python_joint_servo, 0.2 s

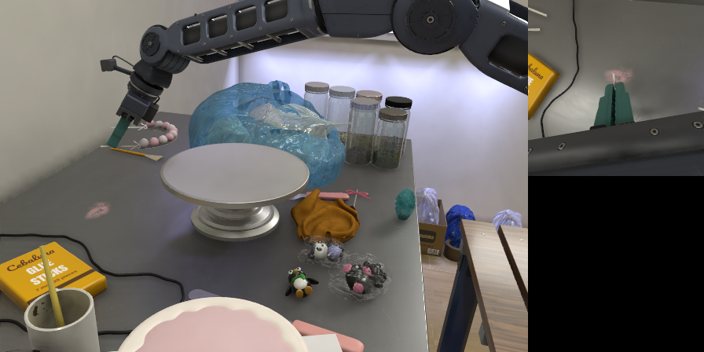R joints -90 62 -14 46 37 47 135, 191 1012 166, -20 50 -85, 93 37 0, 2. Camera -615 480 510, 88 22 -42, 26 -97 3
arm.servo_j([-1.569, 1.087, -0.251, 0.810, 0.639, 0.819, 2.359])
arm.gripper.move(0.002)

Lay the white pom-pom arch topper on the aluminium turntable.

arm.servo_j([-1.578, 0.917, -0.214, 1.092, 0.654, 0.726, 2.259])
arm.gripper.move(0.000)
